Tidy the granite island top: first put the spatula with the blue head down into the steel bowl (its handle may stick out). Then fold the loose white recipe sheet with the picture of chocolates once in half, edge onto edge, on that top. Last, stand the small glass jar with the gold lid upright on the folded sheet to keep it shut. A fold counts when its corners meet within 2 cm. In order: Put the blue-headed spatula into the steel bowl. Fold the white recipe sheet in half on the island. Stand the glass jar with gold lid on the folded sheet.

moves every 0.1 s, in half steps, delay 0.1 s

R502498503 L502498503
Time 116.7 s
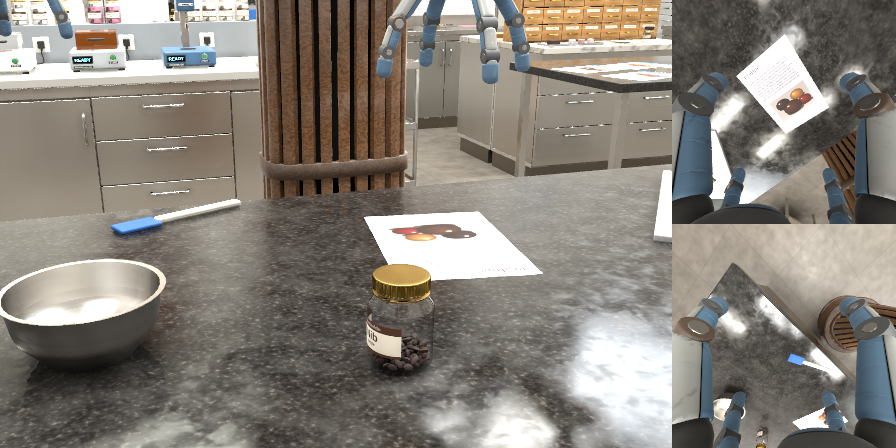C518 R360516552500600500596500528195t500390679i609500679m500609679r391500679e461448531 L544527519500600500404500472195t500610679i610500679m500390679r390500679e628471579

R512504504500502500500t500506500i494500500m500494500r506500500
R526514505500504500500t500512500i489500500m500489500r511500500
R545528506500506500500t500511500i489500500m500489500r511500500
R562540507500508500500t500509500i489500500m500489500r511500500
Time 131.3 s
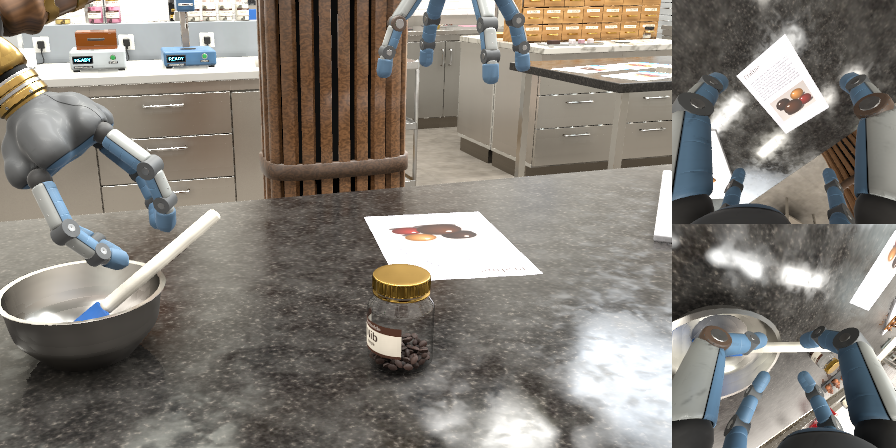C518 R442564442558582499577445468074t500452679i546500678m500546679r453500679e458477528 L544527519500600500404500472195t500610679i610500679m500390679r390500679e628471579

R486458504t500499500
R493476504
hold
hold
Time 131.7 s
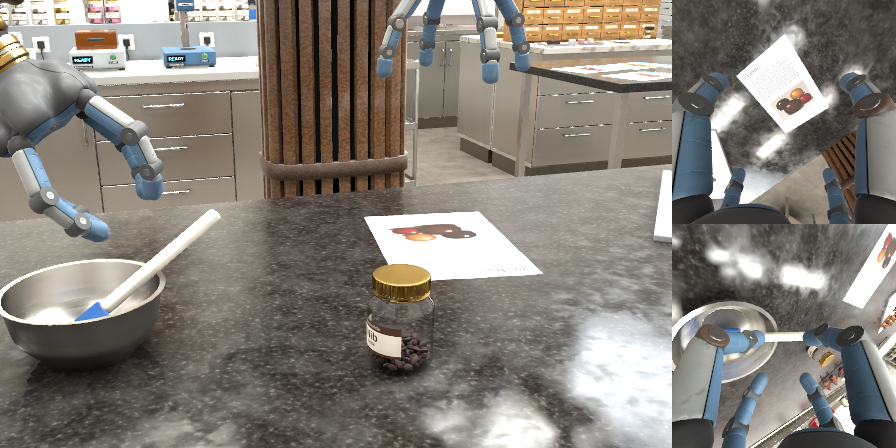C518 R439557443558582499577445468079t500450679i549500679m500549679r450500679e456473527 L544527519500600500404500472195t500610679i610500679m500390679r390500679e628471579

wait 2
Lt500505498i505500498m500495498r495500498
Lt500514492i514500493m500486493r486500493
Lt500523485i523500487m500477487r477500487
Lt500522483i523500485m500477485r477500485
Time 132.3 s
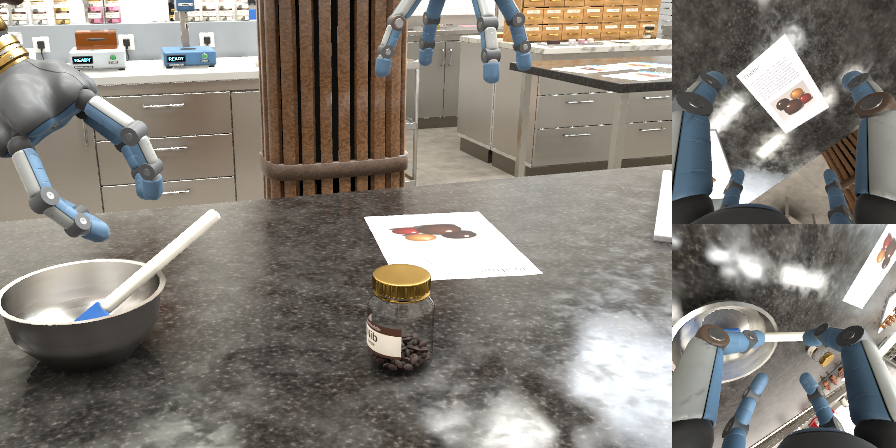C518 R439557443558582499577445468079t500450679i549500679m500549679r450500679e456473527 L544527519500600500404500472195t500619674i618500675m500382675r382500675e628471579

Li516500489m500484489r484500489
Lt500507494
Lt500501498
hold
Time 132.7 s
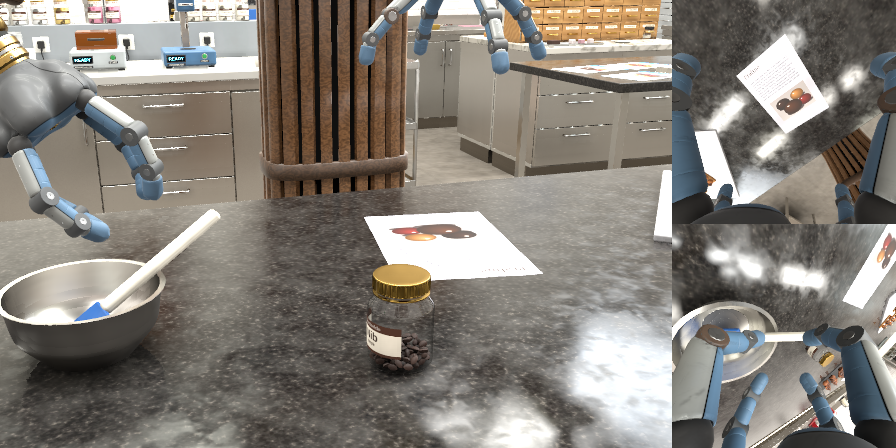C518 R439557443558582499577445468079t500450679i549500679m500549679r450500679e456473527 L544527519500600500404500472195t500637659i637500662m500363662r363500662e628471579

R502494503 L499500503i501500499m500499499r499500499
R505480501 L495508503498508501500
R512462497 L487518501498516501500
R526446494496502505500 L479528501498524504500
R538440489493502511500 L474538499496530505500
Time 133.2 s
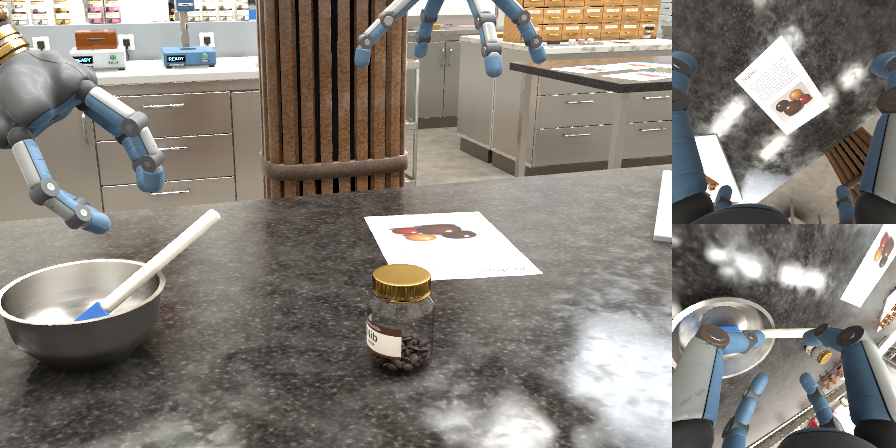C518 R440554442558582499577445468079t500450679i550500679m500549679r450500679e457471527 L542529519500600500403500478195t500637659i638500662m500362662r362500662e628472578

R550454486491504520500 L469544500496534505500
R555474486489508528500 L466544497497536507500
R556484485485510530500 L464546498497538507500
R554486484485508530500 L466546497496538505500
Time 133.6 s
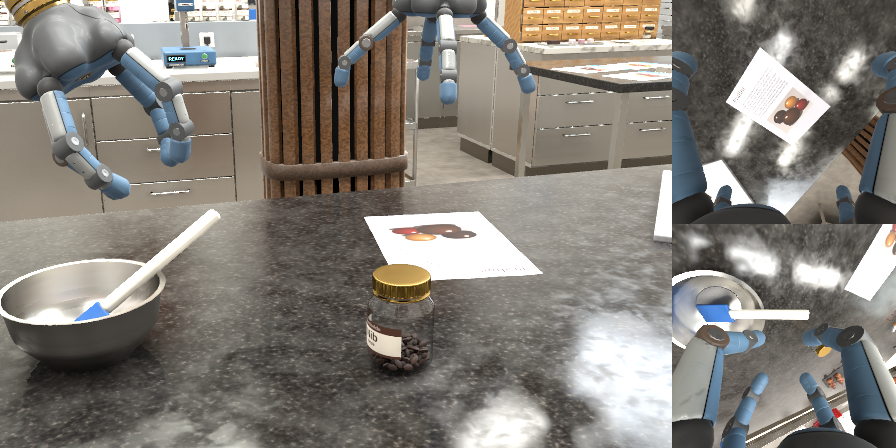C518 R451545438544589489584455468079t500450679i550500679m500549679r450500679e481461532 L534539518495600498400495507195t500637659i638500662m500362662r362500661e624479576

R552486485485508530500e598512532 L466546497494538506500
R552486485485508530500e593514535 L463544497494538506500
R550488486487508529500e582518535 L466546497496536505500
R544490488488508526500e568520532 L466550497496536505500
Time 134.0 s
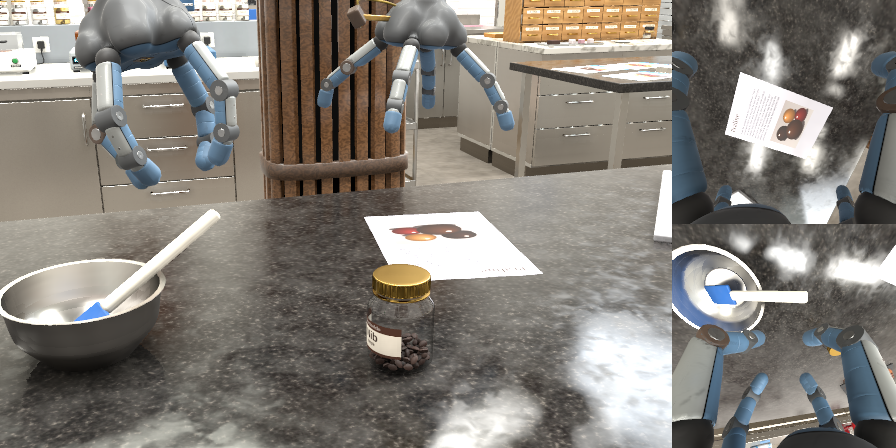C518 R461542433523595477590471467079t500450679i550500679m500549679r450500679e502462539 L526550516491600497407493536195t500637659i638500662m500362662r362500661e619486574

R535494493491506520500 L466560497497534507500
R523494496494504513500 L470574497497530507500e481554500
R511496498 L479582501496522505500
R504498502498500501500 L487580501497512502500
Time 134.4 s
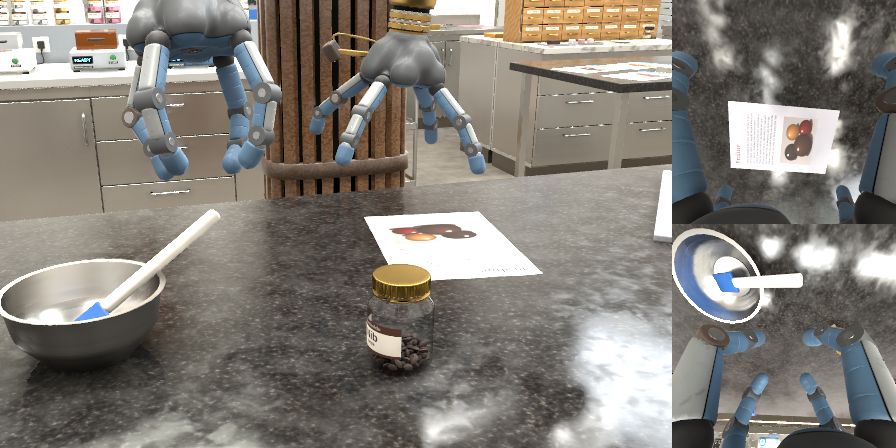C518 R467541431510595471591480465079t500450679i550500679m500549679r450500679e510464544 L520562515487599499418490556195t500637659i638500662m500362662r362500661e616492574

L494566501
L499548503
L502524503
hold
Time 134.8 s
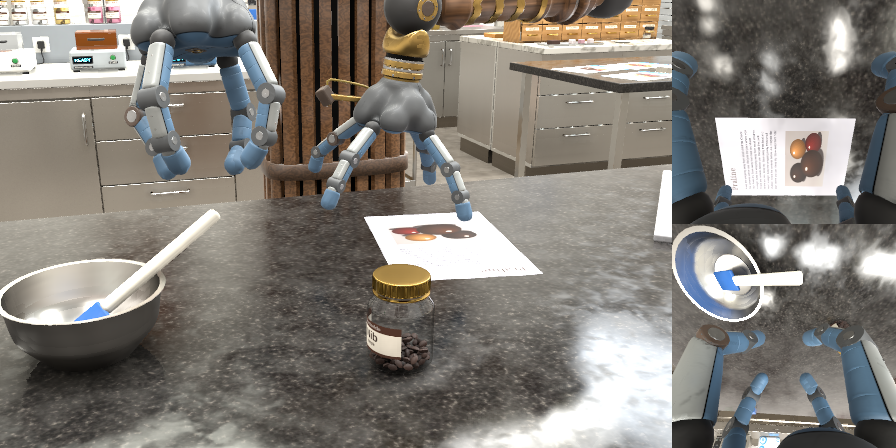C518 R467541431509595470592480465079t500450679i550500679m500549679r450500679e510464544 L518578515486599498421490560195t500637659i638500662m500362662r362500661e614501575

hold
hold
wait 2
R499498503 L500498504
R498498501 L501496506
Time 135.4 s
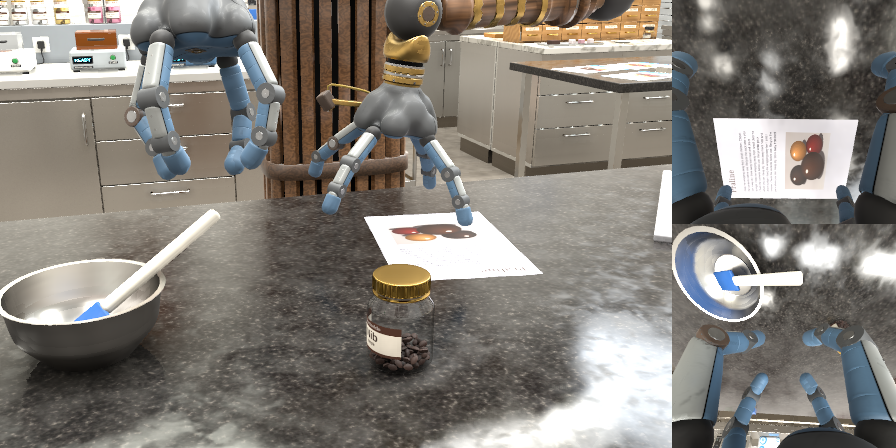C518 R467541431509595470592480465079t500450679i550500679m500549679r450500679e510464544 L518578515486599498421490560195t500637659i638500662m500362662r362500661e614501575

L500496504500502500500
hold
hold
R500496504
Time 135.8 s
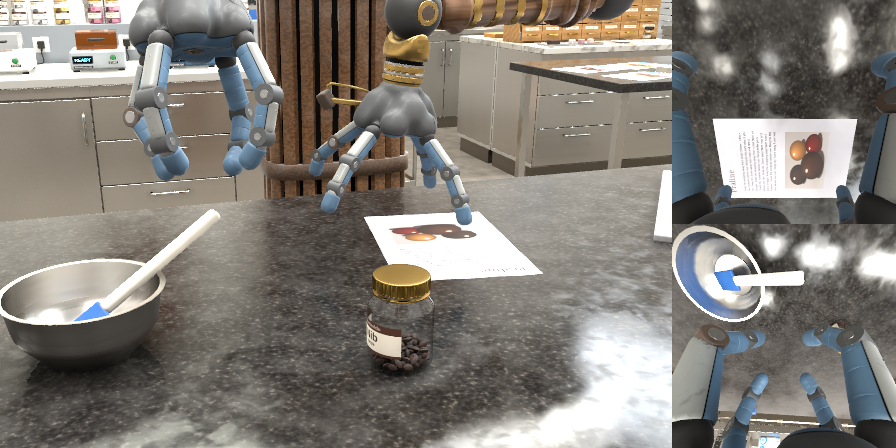C518 R467541430509595470591480465079t500450679i550500679m500549679r450500679e510464544 L518578515486599498421490561195t500637659i638500662m500362662r362500661e614500575

L501508502
L501524502
L501538502
L503548501
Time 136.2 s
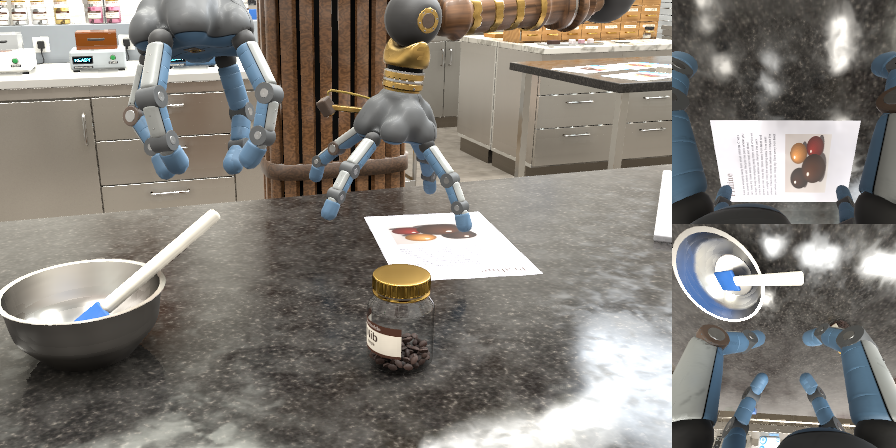C518 R467541431509595470592480465079t500450679i550500679m500549679r450500679e510464544 L518583515486599498421490561195t500637659i638500662m500362662r362500661e613503575

L503546501500502500500
L501534502
L501528502
L501524502
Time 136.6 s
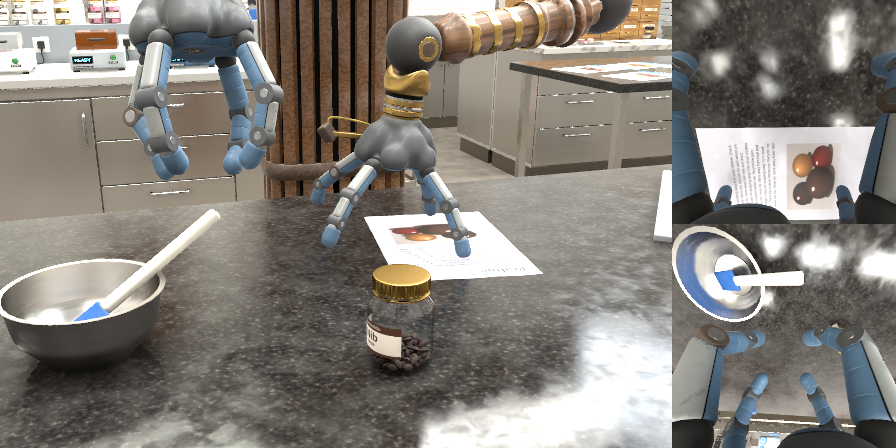C518 R467541431509595470592480465079t500450679i550500679m500549679r450500679e510464544 L518592515486599499422490562195t500637659i638500662m500362662r362500661e612507576

L499518503e493520504
hold
hold
hold
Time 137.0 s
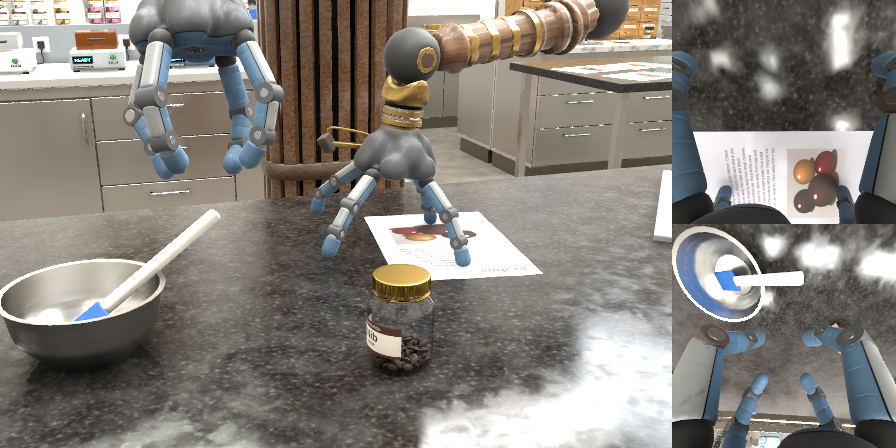C518 R467541431509595470591480465079t500450679i550500679m500549679r450500679e510464544 L518594515487599498422491562195t500637659i638500662m500362661r362500661e611509576

hold
L504498502t500494505i493500503m500507503r507500503
L508496505t500488510i487500507m500513507r513500507
L508496505t500488510i487500508m500513508r513500508
L508496505t500491507i488500508m500513508r512500508
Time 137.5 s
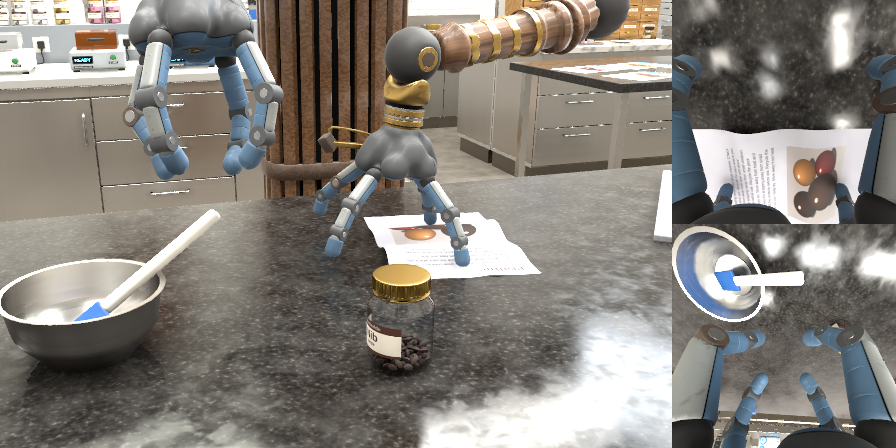C518 R467541431509595470592480465079t500450679i550500679m500549679r450500679e510464544 L519593515487599498422491562195t500629666i629500666m500368665r369500665e612508576

L507496503t500491506i488500508m499511507r511500507
R501498502 L508498502t500491506i488500508m499511507r511499507
L508498502t500492506i488500507m499514509r514499509
L508498505t500493505i488500504m499513508r514499508
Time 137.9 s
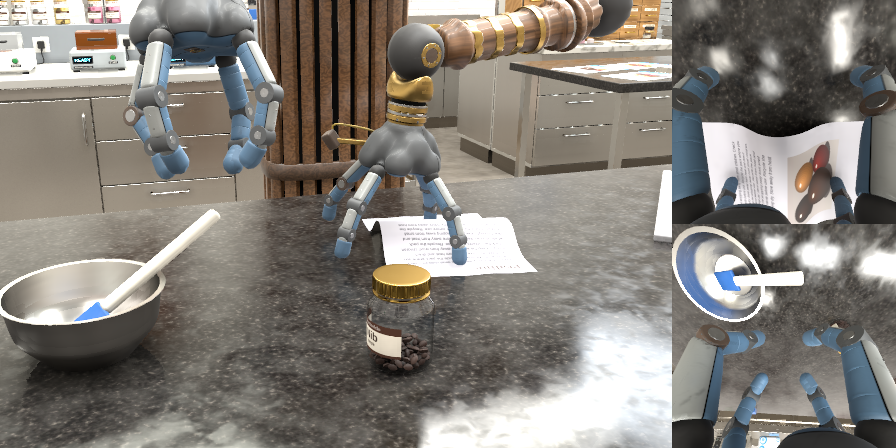C518 R467541431509595470591480465079t500450679i550500679m500549679r450500679e510464544 L520592515488599498422491562195t500619673i617500674m501376670r376501671e613507576

L508498505t500493504i488500502m499514507r515499507
L508498505t500492503i489500501m499516505r516499505
L507500503t500493501i488500500m499515503r514499503
L507500503t500494500i488500500m499510502r509499502
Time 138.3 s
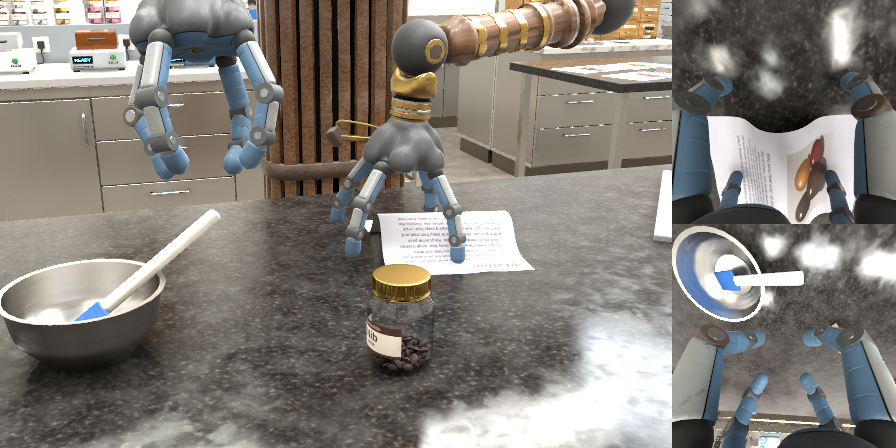C518 R467541431509595470591480465079t500450679i550500679m500549679r450500679e510464544 L522591515488599498422492562195t500609679i602500679m501387677r388501677e614507577

L508500505t500496499i489500499m499510501r512499501
L508500505t500495500i488500500m499513501r514499501
L508500505t500491500i488500500m499515501r514499501
L507500503t500490500i487500501m499515501r514499501
